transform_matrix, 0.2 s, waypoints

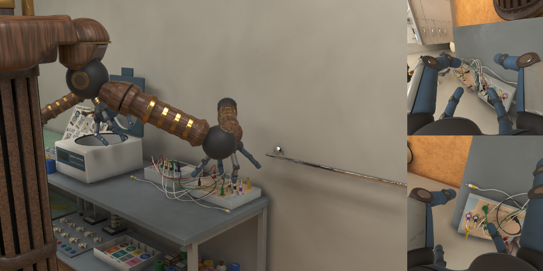R 684 -291 157, 0 0 -100, 45 89 0, 108, tips 0 -70 179, 146 0 157, 0 57 179, -146 0 158. L 521 228 277, -1 -71 -70, -70 50 -50, 107, tips 0 70 179, 56 0 179, 0 -57 179, -60 0 179. Base. Camera -650 -1413 755, 71 66 -24, 68 -73 -1
right matrix: -0.893 0.450 -0.001 0.684 0.450 0.893 -0.001 -0.291 0.001 -0.001 -1.000 0.157; gripper: 0.108; thumb: 0.000 -0.070 0.179; index: 0.146 0.000 0.157; middle: 0.000 0.057 0.179; ring: -0.146 0.000 0.158
left matrix: -0.711 -0.704 -0.005 0.521 -0.493 0.503 -0.710 0.228 0.502 -0.502 -0.704 0.277; gripper: 0.107; thumb: 0.000 0.070 0.179; index: 0.056 0.000 0.179; middle: 0.000 -0.057 0.179; ring: -0.060 0.000 0.179
base: 0.000 0.000 0.000

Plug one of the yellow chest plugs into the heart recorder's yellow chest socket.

right matrix: -0.743 0.670 -0.002 0.677 0.670 0.743 0.001 -0.302 0.002 -0.001 -1.000 0.153; gripper: 0.086; thumb: 0.000 -0.058 0.179; index: 0.146 0.000 0.158; middle: 0.000 0.045 0.177
left gripper: 0.085; thumb: 0.000 0.058 0.179; index: 0.044 0.000 0.179; middle: 0.000 -0.045 0.179; ring: -0.047 0.000 0.179
